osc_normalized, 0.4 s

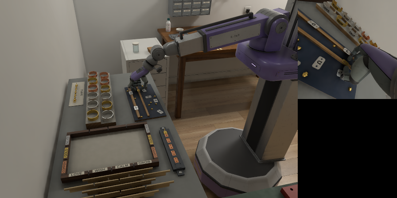R 731 22 11, 0 0 -100, 100 10 0, 7, tips 17 29 104, 18 66 105, 7 36 87, -9 31 79, -18 32 70. Base. Camera 824 1043 652, -12 -82 -56, -99 15 -1

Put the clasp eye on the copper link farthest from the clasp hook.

[-0.001, 0.002, -0.004, 0.000, 0.000, 0.000, 1.00, 0.000, 0.030, -0.001, 0.000, -0.032, -0.006, 0.000, 0.000, 0.000, 0.000, 0.000, 0.000, 0.000, 0.000, 0.000, 0.000, 0.000, 0.000]
